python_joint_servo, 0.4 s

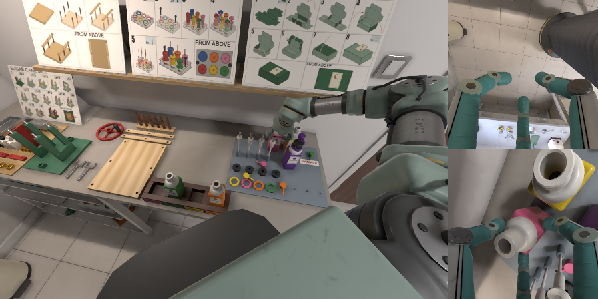R joints 94 69 -123 100 -143 64 69, 502 -513 131, 36 -27 -89, -71 54 -45, 62, tips 0 -38 147, 35 20 147, -33 20 146. L joints 14 130 14 103 -93 133 -117, 269 424 585, 0 0 -100, 5 -100 0, 40, tips 0 28 146, 24 -14 146, -24 -14 146. Torso joints 462. Head -25 50. Camera 94 -34 694, 58 -28 -77, -43 -90 0
right.servo_j([1.634, 1.212, -2.147, 1.751, -2.496, 1.109, 1.201])
right.gripper.move(0.062)
right.move_thumb(0.000, -0.038, 0.147)
right.move_index(0.035, 0.020, 0.147)
right.move_middle(-0.033, 0.020, 0.146)
left.servo_j([0.241, 2.266, 0.248, 1.797, -1.623, 2.327, -2.038])
left.gripper.move(0.040)
left.move_thumb(0.000, 0.028, 0.146)
left.move_index(0.024, -0.014, 0.146)
left.move_middle(-0.024, -0.014, 0.146)
torso.move(0.462)
head.move(-0.443, 0.873)

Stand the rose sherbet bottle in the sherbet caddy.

right.servo_j([1.635, 1.212, -2.148, 1.752, -2.497, 1.109, 1.201])
right.gripper.move(0.042)
right.move_thumb(0.000, -0.018, 0.141)
right.move_index(0.010, 0.006, 0.138)
right.move_middle(-0.011, 0.006, 0.138)
